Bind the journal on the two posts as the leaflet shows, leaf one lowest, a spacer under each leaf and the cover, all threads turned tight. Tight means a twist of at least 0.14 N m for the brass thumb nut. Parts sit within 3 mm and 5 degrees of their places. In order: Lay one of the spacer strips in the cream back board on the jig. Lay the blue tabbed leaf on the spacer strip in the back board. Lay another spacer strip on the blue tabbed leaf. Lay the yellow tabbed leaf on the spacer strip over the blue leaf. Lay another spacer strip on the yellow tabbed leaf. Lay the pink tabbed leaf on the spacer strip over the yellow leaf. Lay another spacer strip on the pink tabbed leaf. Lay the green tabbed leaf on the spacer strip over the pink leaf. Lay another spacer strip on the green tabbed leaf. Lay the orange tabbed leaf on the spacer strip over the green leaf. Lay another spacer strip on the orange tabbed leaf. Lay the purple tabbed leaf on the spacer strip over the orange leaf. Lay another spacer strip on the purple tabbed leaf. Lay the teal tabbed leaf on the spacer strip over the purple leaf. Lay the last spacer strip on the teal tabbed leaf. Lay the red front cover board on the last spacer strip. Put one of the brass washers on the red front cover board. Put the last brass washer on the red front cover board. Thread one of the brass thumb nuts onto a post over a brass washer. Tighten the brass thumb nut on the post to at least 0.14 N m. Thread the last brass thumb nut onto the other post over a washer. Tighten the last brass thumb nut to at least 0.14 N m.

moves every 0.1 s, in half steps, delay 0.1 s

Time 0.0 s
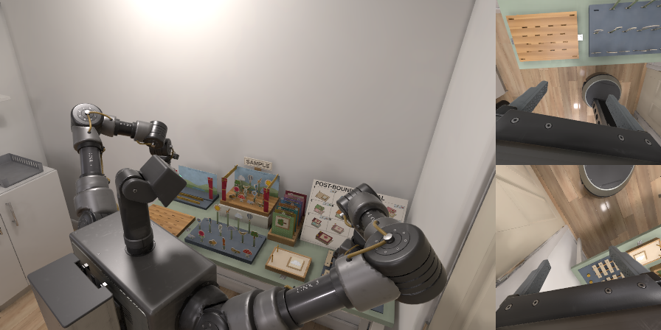C526 R581672411500600500423500564110e569591350 L417679538500600500577500436110e364590510

hold
R500496500 L500496500
R500488500e500490500 L500488500e500490500
R500478500e500478500 L500478500e500478500
R500468500e500466500 L500468500e500466502
R500458498e500458500 L500458500e500458500
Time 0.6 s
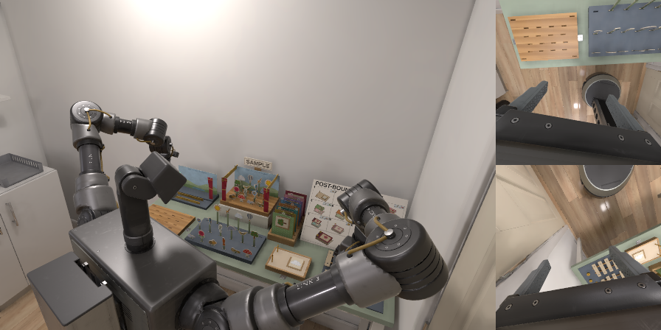C526 R581669411500600500423500564110e569589350 L417676538500600500577500436110e364588510

R498448500e498452500 L500448500e500452496
R498446500e496452500 L500444500e500450494
R500452498e498454500 L498452498e500454498
R500456498e500456500 L500456498e500456500
R500458500e500458500 L500458500e500458502
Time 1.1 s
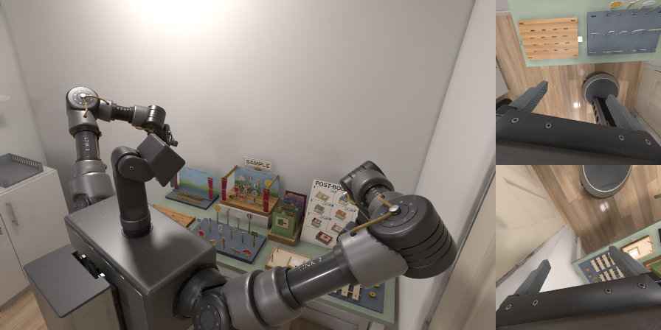C526 R581656411500600500423500564110e568577350 L417663538500600500577500436110e364576509

R500456502e500456500 L500456502e500458500
R500458500e500458500 L500460500e500458502
R500458500e500458500 L500458498e500458500
R500460500e500458500 L500458498e500458500
R500458500e500458500 L500458500e500458500
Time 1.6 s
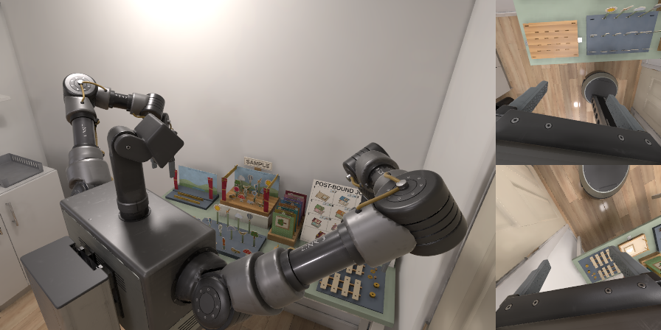C526 R581645411500600500423500564110e568565350 L417652538500600500577500436110e364565509

R500456500e500458500 L500458500e500458500
R500460500e500460500 L500460500e500458500
R500462500e500460500 L500460500e500460500
R500460498e500460500 L500460500e500460500
R500458498e500458500 L500458500e500460500
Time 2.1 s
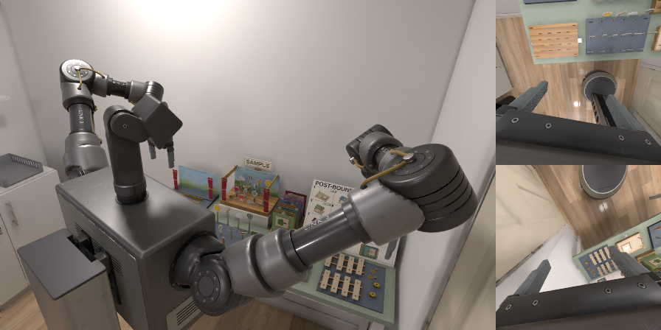C526 R581634411500600500423500564110e568555350 L417641538500600500577500436110e364554509

R500458500e500458500 L498460500e500458500
R500458500e500458500 L500458500e500458500
R500460500e502460500 L500460500e500460502
R500466500e504462500 L500466500e500462504
R500474500e506468500 L500474500e500468506
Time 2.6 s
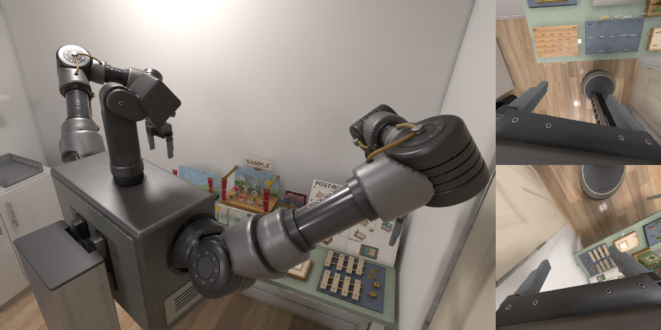C526 R581623411500600500423500564110e568544350 L417630538500600500577500436110e364543509

R500486500e504480500 L500484500e500480504
L500494500
hold
hold
hold
hold
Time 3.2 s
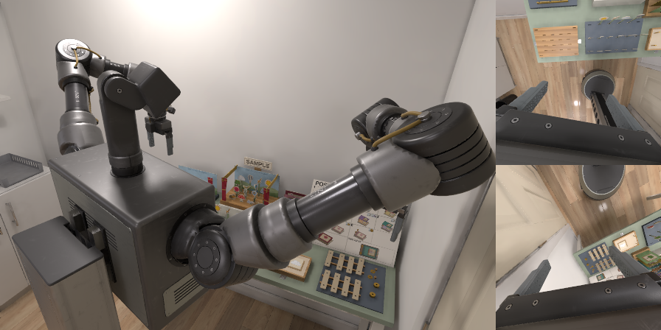C526 R581621411500600500423500564110e569540350 L417628538500600500577500436110e364539510

hold
B509500495
B523500487
B537499479
R514506510 B542499475
L516504511 B539499478
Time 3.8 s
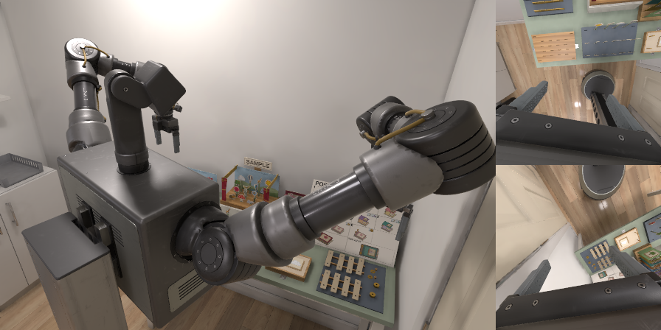C526 R586620411501600501426500567110e573539352 L426627543501600501575500433110e373539519

B525500486
R490496492 L490494490 B510500497
B504500509
B507500521
R478490487 L476496487 B512500533
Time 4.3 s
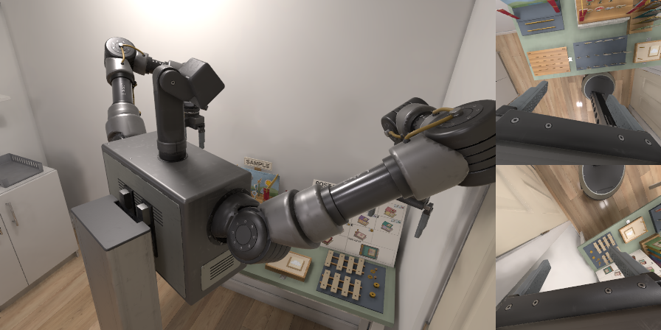C526 R599622418499600500428500569110e580539355 L444628556499600499572500431110e385539529

B516501545
B520501555
R523514527 B525501562
L506504508 B527501568
B528502574
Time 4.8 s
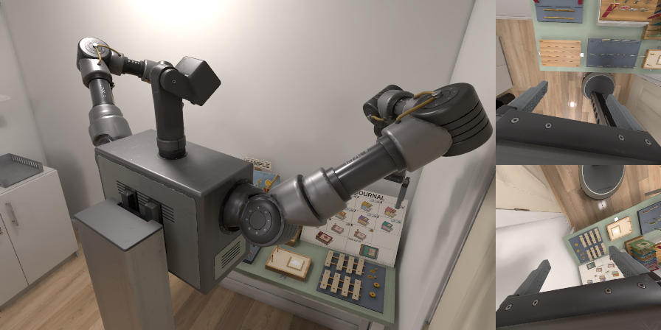C526 R599622450499600500417500556110e592539388 L422628559500600500583500445110e370539525

R480488487 B529502578
B528502575
B528502574
B527502570
B525502564
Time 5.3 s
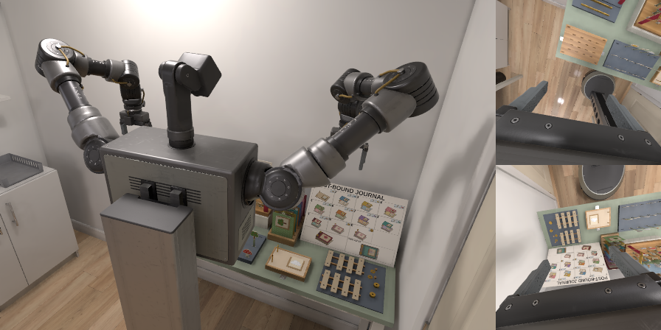C526 R585620502500600500404500530110e599539443 L385628556501600500596500471110e347539510

R502500496 L500498498 B522501556
B519501547
R496494490 B514501537
L500498496 B509501526
B505500513
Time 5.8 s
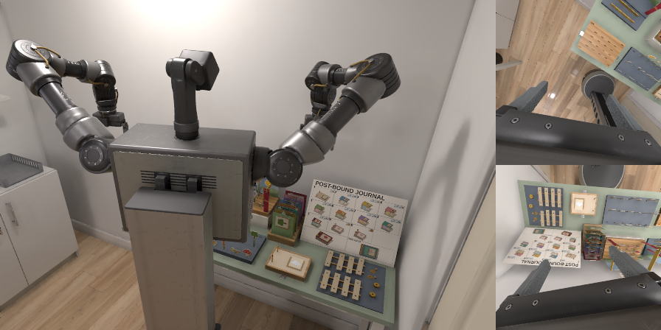C526 R570621538500600500400500510110e594539481 L363628550500600500600500490110e335539497

R508502496 L510496500
hold
L502498498
hold
hold
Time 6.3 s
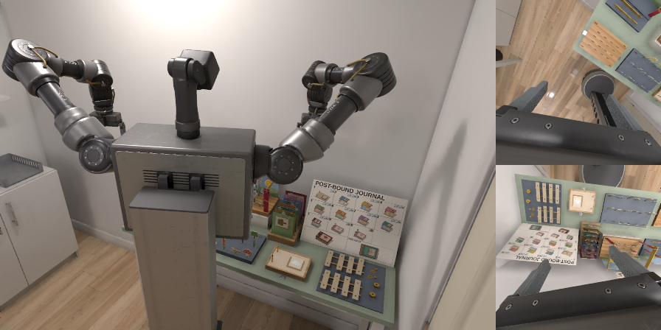C526 R569621541500600500400500508110e594539485 L362627549500600500600500493110e334539496

hold
hold
hold
hold
hold
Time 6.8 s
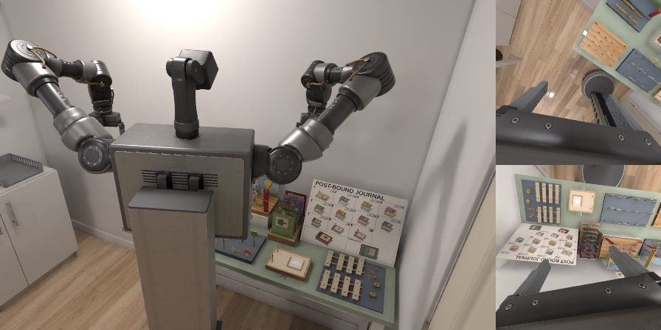C526 R568621541500600500400500508110e594539485 L361628550500600500600500493110e334539496

hold
R500500500500498500500
R508504500500496500500
R520508499502492500500
R530512495504488498500
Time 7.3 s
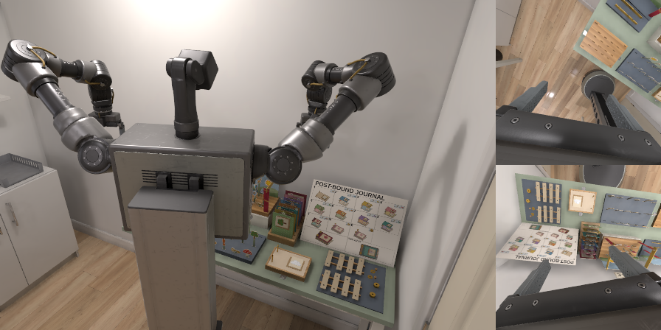C526 R569621541500600500400500506110e594540485 L361628550500600500600500493110e334539496

R538518493504482498500
R544522489504478498500
R550526490504474496500e523516475
R556532486504470496500e525518471
R563540482504466496500e531524467
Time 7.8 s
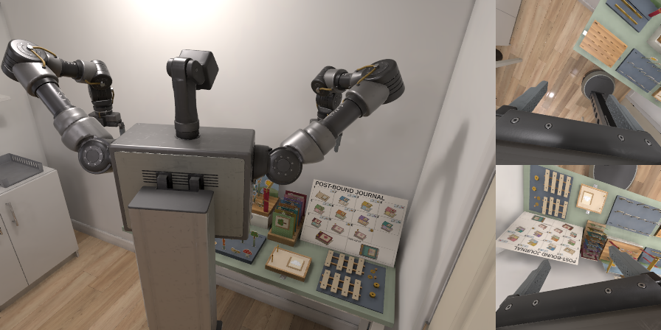C526 R579626539501600504401501489110e600543480 L361628550500600500600500493110e334539496

R567546476504462494500e535530465
R567552470504458494500e535536463
R567560466502454492500e535542461
R565566462502452492500e535546459
R559572458500448492500e535550459
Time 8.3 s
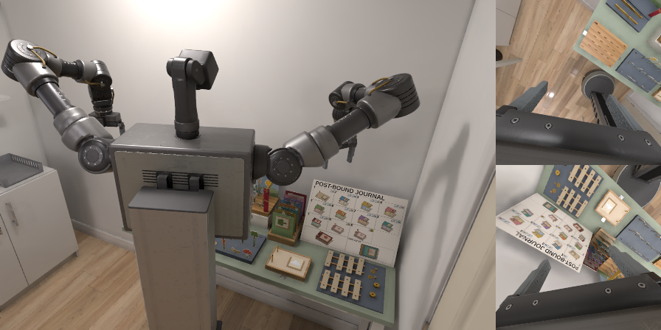C526 R596639533503600508411506455110e608552470 L361628550500600500600500493110e334539496

R554578452498444492500e533554459
R548586447496442492500e531558461
R540590447496440492500e529562461
R530596445496438494500e527568461
R520598443494436494500
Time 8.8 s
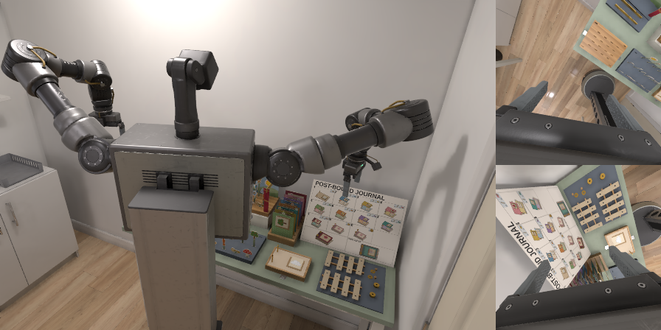C526 R609660521505600508444510418110e617567460 L361628550500600500600500493110e334539496

R508600442494434494500
R498598444494434496500e517574467
R488596448494434496500e513576472
R480592449492432496500e509576480
R472590451492432498500e507572484
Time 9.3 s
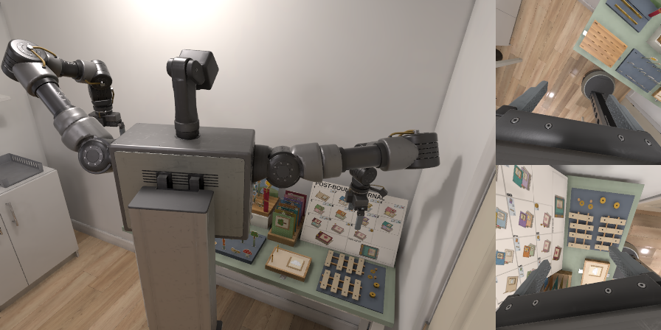C526 R611686506505600507500507400110e622586451 L361628550500600500600500493110e334539496

R465584455494436500500e505568484
R461580457494438500500e499568484
R457574463496440500500e496564490
R455564465496444500500e496556490
R455556469496448502500e494550496
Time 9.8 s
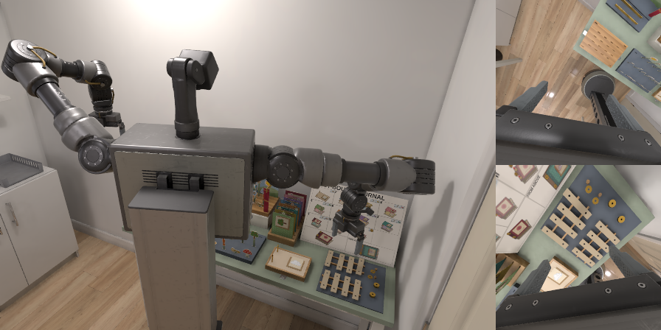C526 R602708495503600503555501417110e623604447 L361628550500600500600500493110e334539496

R457552473496452502500e494548496
R461544479498456502500e492544498
R465536481498464502500e492536502
R469528483498470502500
R474522487498476500500
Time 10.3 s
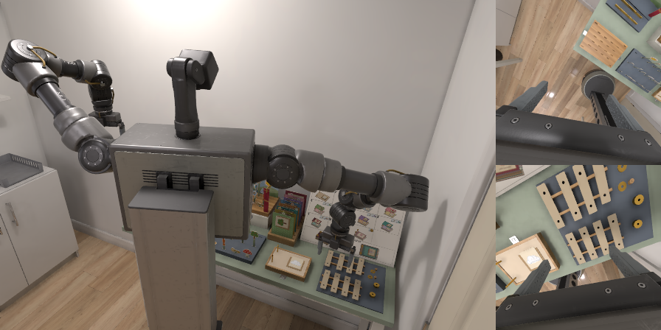C526 R591721488500600501585500447110e621616446 L361628550500600500600500493110e334539496

R480516491500482500500
R490510496500488500500
R496504498
hold
hold
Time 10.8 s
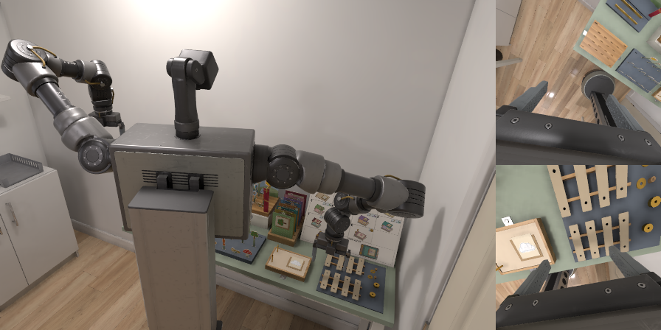C526 R587725486500600500592500460110e620620446 L361628550500600500600500493110e334539496

hold
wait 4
R500514498500500500460
R498526498500500500460
R498534500500500500460
R500536500500500500460
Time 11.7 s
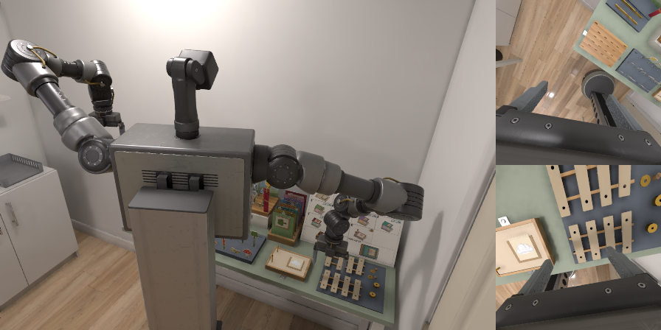C526 R587728486500600500591500459093e619623446 L361628550500600500600500493110e334539496

R500536498500500500460
R498536498500500500460
R498536500500500500461
R498538500
R500538500
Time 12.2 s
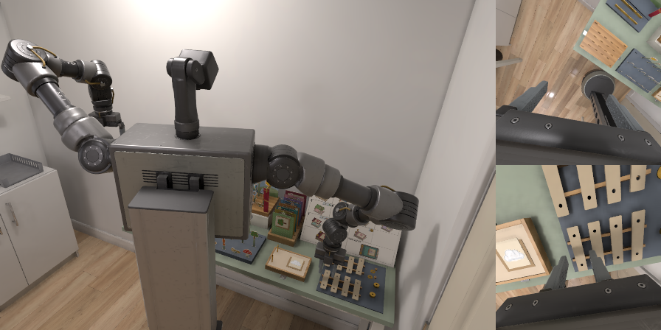C526 R587738486500600500591500459033e617630445 L361628550500600500600500493110e334539496

R500538500
R500526500
R498514500
R500504500
R500502500
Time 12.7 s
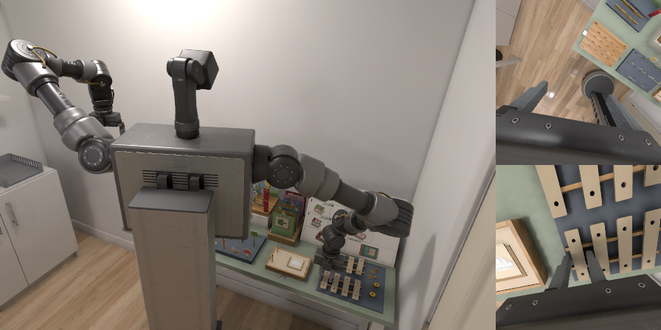C526 R587745486500600500591500459030e614636445 L361628550500600500600500493110e334539496

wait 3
R500498500500498500486
hold
R500500500500500500500
hold
hold
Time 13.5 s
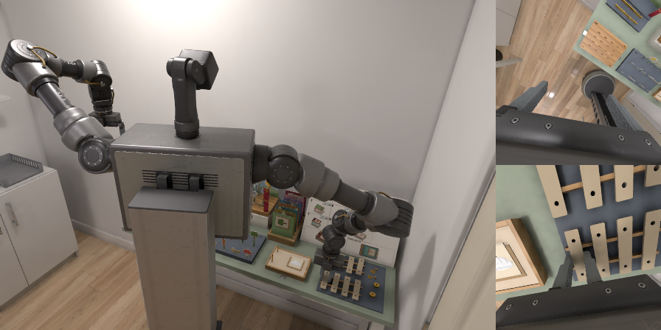C526 R587745486500600500592500460021e614636445 L361628550500600500600500493110e334539496

R500500500500500500493
R500500500500500500504
R500498500
R500484500
R498460502
R482440511
R451432526
R423446544
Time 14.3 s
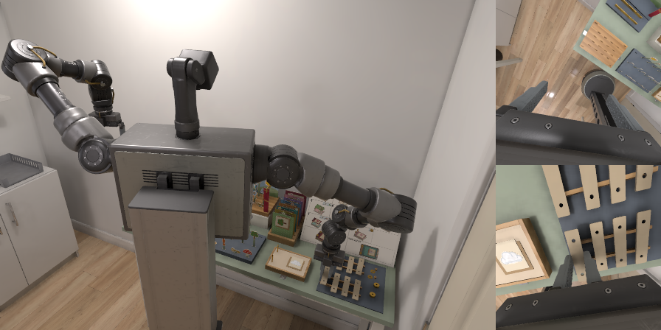C526 R586739486500600500592500460021e616632446 L361628550500600500600500493110e334539496

R400474559e466572571
R388496568e453578603
R384504570e446564626
R388504568e444542636
R396502563500500500500e440526630
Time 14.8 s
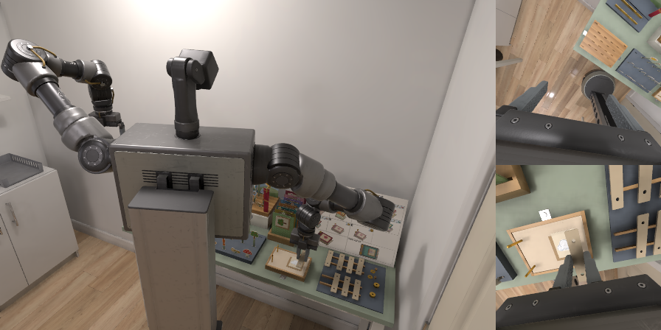C526 R560731501500600500592500460021e607646466 L361628550500600500600500493110e334539496

R414500551e447510608
R443500532e462500575
R467500517e479494545
R484500507e491492526
Re498492512
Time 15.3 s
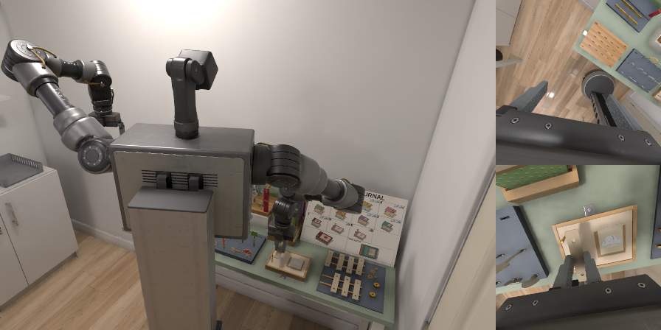C526 R542731512500600500592500460021e596649490 L361628550500600500600500493110e334539496

hold
hold
hold
hold
hold
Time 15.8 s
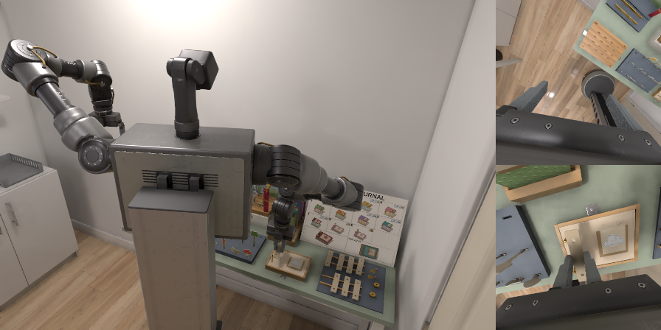C526 R541731512500600500592500460021e596648492 L361628550500600500600500493110e334539496

R492500504
R486500506e489498520
R482502507e487494526
R484502507e487494524
R490502504498500500500e491494518
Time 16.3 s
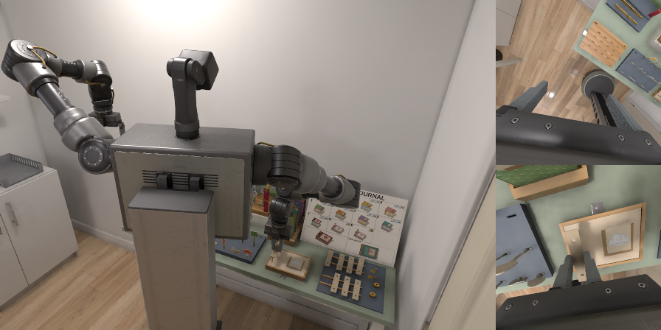C526 R538731514500600500592500460021e594647495 L361628550500600500600500493110e334539496

R494502502e496494512
R498504500e500492508
R500506500e500492508
R502508500e502492506
R500508500e500494506
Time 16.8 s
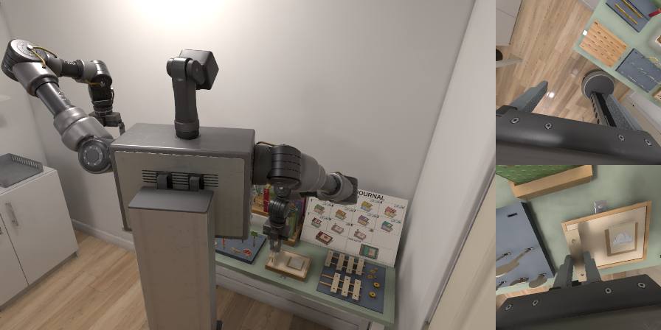C526 R537733514500600499592500460021e592646498 L361628550500600500600500493110e334539496

R500514500e500496504
R500518500e498500504
R500524500e498506498
R500526500e496512494
R500526500e496512492
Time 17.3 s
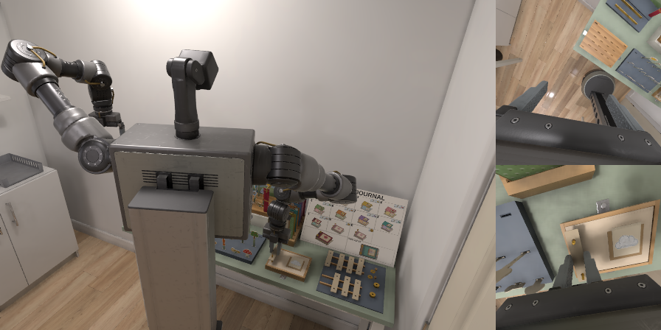C526 R537737514500600499592500460021e592645499 L361628550500600500600500493110e334539496

R500524498e498512492
R500518498e498508496
R500510500
R500504500
hold
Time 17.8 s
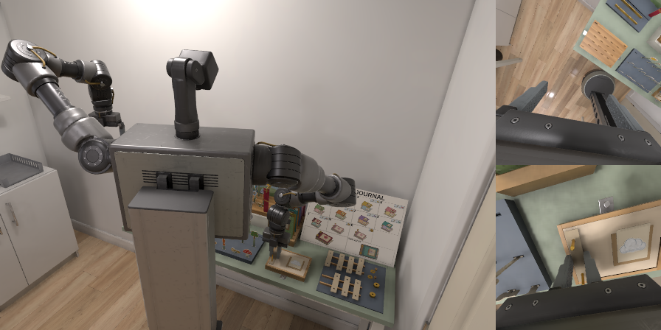C526 R537742514500600499592500460021e591648498 L361628550500600500600500493110e334539496

hold
R500502500500500500510
R500502500500500500508
hold
hold
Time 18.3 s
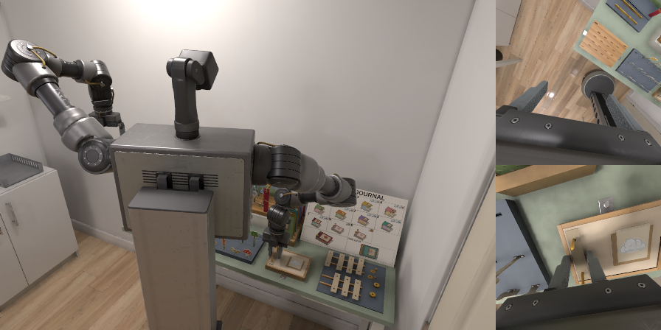C526 R537742514500600500592500460029e591648498 L361628550500600500600500493110e334539496

R500498500500498500500
R500480500500494500500
R502454500500490500500
R502422508500478500500e511448532
R505400516500466500500e510416552
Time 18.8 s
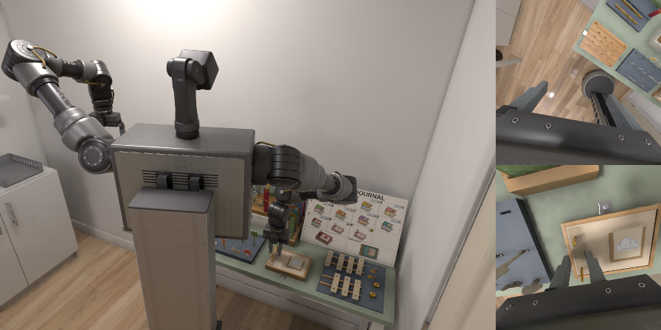C526 R537735514499600500594501465029e592646499 L361628550500600500600500493110e334539496

R511404532500452498500e508398562
R519422545498444498500e506404550
R520434553498440500500e505414536
R522436557498438500500e505422526
R522440557500438500500e505430518
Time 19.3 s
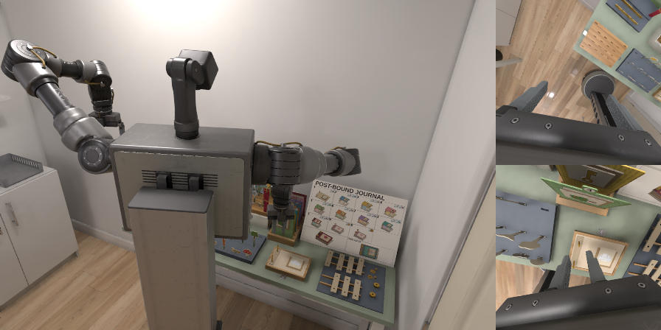C526 R540714524500600500599500511029e595623511 L361628550500600500600500493110e334539496

R524444559500438500486
R530454571500438500500
R535468587500440500500
R543484607500440500500
R546496620500438500500
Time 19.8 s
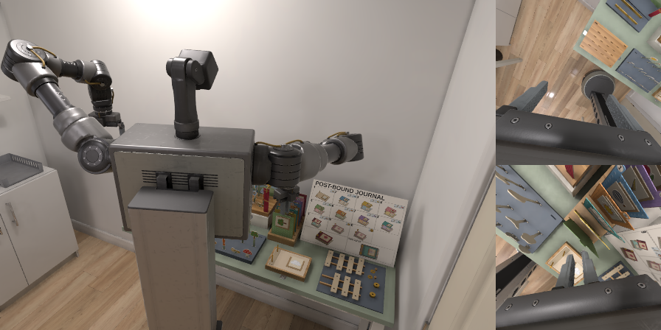C526 R548702543500600500579500562015e595609514 L361628549500600500600500493110e334539496

R548502622500440500500
R544504611500446500500
R535502587502458498500
R522502557502472498500
R511502526502486498500
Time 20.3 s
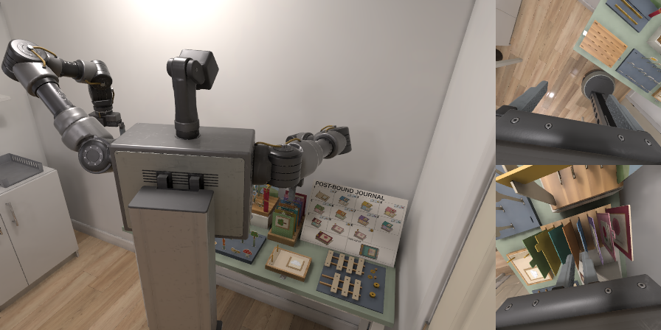C526 R558703569500600499546501589015e586606523 L361628550500600500600500493110e334539496

hold
hold
hold
R500500500
hold
hold
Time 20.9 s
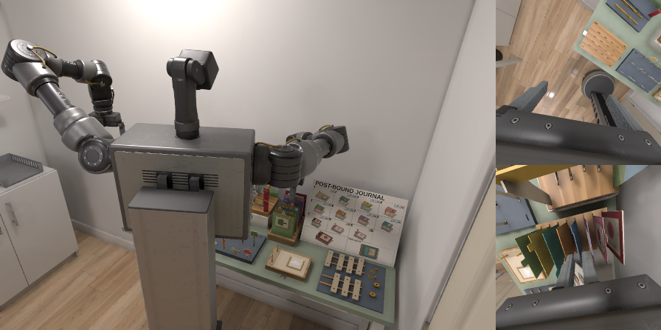C526 R560703573500600500540500592015e584606524 L361628550500600500600500493110e334539496

R500514500
R500528498
R500542498
R500546500
R498542500
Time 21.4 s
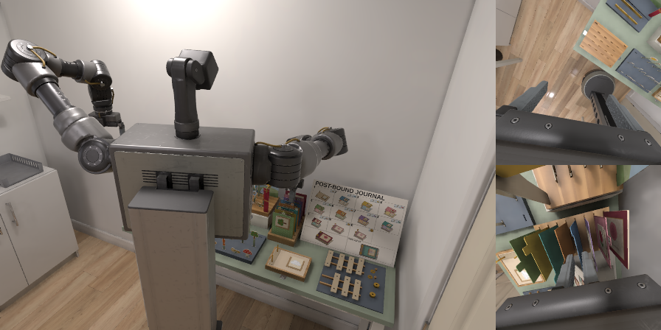C526 R559708573500600500540500592015e583609525 L361628550500600500600500493110e334539496

R500532500
R500518498
hold
hold
R500498500500500502485
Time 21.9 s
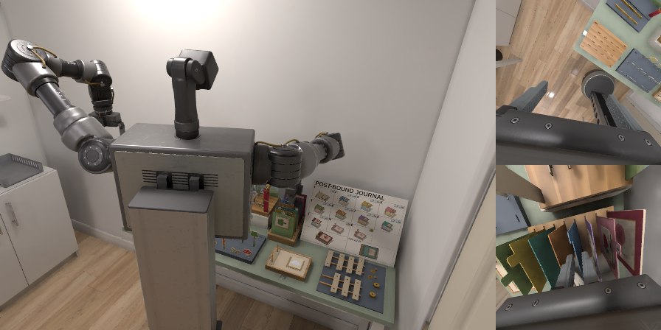C526 R559715572500600500540500592015e581614525 L361628550500600500600500493110e334539496

hold
hold
hold
R500500500
hold
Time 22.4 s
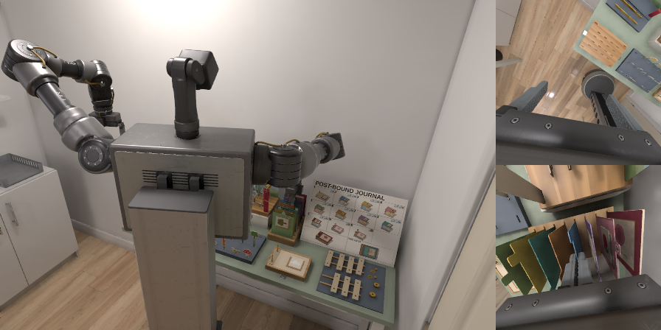C526 R559715573500600500540500592003e581614525 L361628550500600500600500493110e334539496

R500496500
R500478498
R500450498
R500414498e518438497
R498384498e520420493
R498366498e516406493
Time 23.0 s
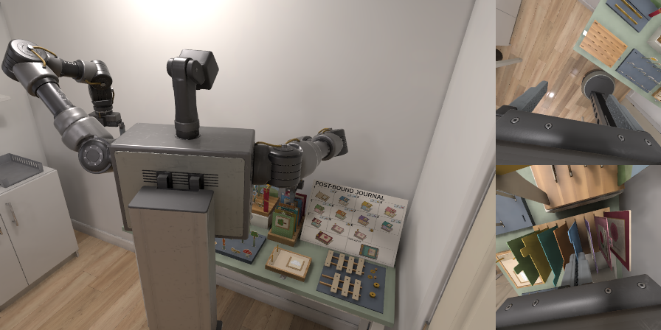C526 R559705573500600500540500592003e584607524 L361628550500600500600500493110e334539496

R498360498e508396492
R498368494496504502500e504394488
R501384484492512508500e503406484
R503430468483526517500e515450478
R504478452475540527500e529492473
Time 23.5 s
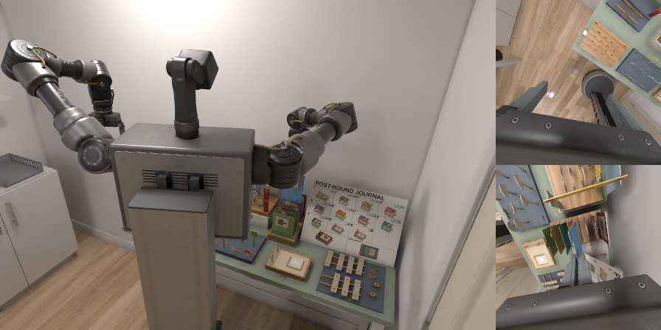C526 R559672571498600498544502590003e587582521 L361628550500600500600500493110e334539496

R506506442473548531500e539514467
R510512440473548531500e545518459
R508514436473546531500
R506516430473548533500
R506520426475548533500
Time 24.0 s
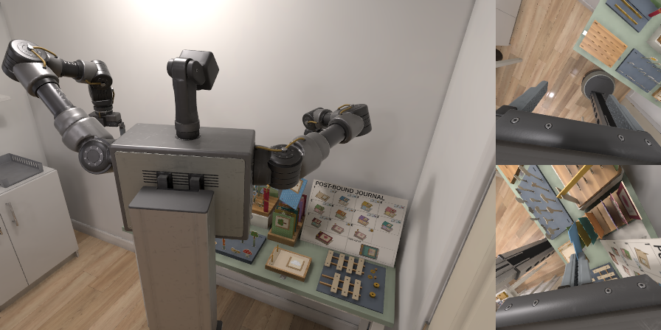C526 R561671557469593483570535563003e597584511 L361628550500600500600500493110e334539496

R508528424477546535500
R511542420479546537500
R513554418483546541500
R513566418491544544500
R513578418497544544500
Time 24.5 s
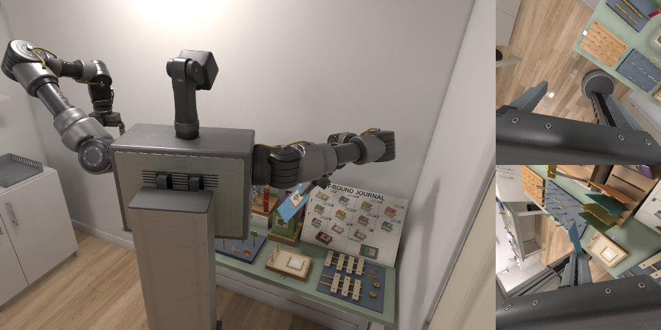C526 R563680537434574486571567522003e614599489 L361628550500600500600500493110e334539496

R509584420501544544500
R506586424503542542500
R504582432503538536500
R500576438503534532500
R496570444503530530500
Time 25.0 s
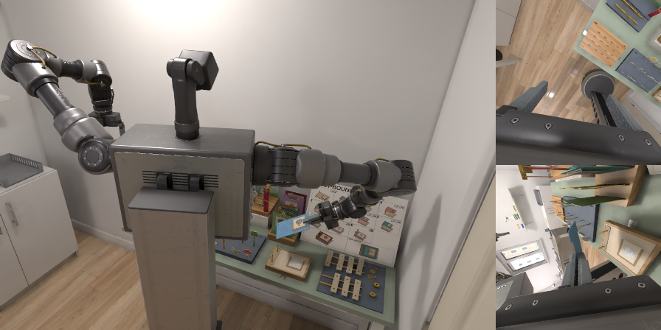C526 R565701517411544513544590499003e620615464 L361628549500600500600500493110e334539496

R490574446503528530500
R488578448503528528500
R487574454503524524500
R491558468504516514500
R495538484504510506500
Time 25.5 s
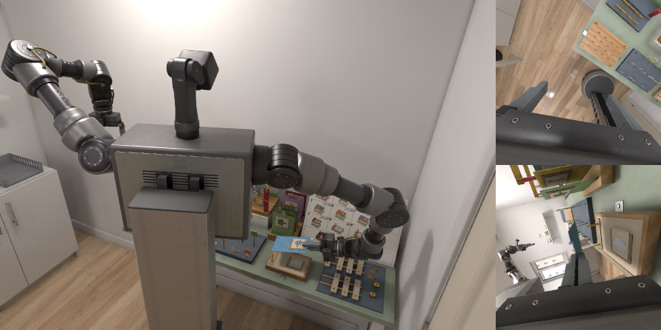C526 R563719504409521535519598492003e614638454 L361628550500600500600500493110e334539496

R496522496
R496512500
hold
hold
R500500500500500502500
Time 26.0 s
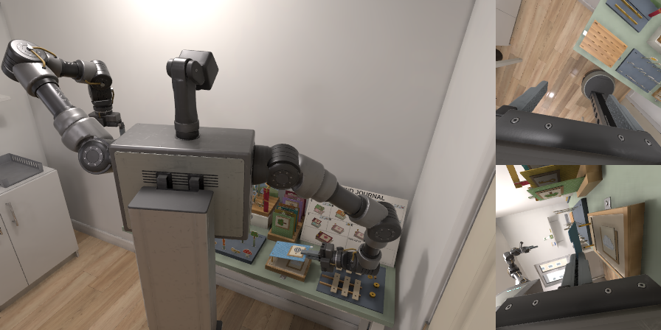C526 R562725502410518540516598493003e610645451 L361628550500600500600500493110e334539496

hold
hold
hold
R500502498
R500504496502502500500
R500506496
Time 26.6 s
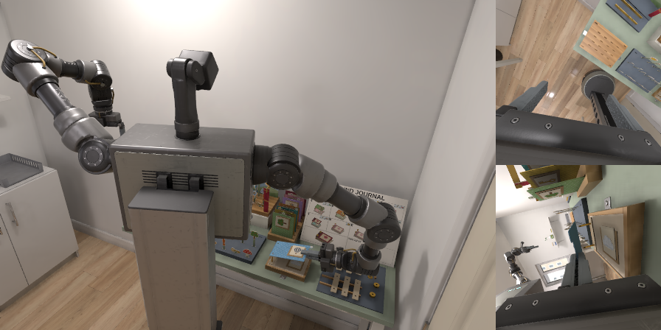C526 R562725502410517540516599493003e610646451 L361628550500600500600500493110e334539496

R500506496
R498506500
R498508502
R500508502
R502508500498500500500
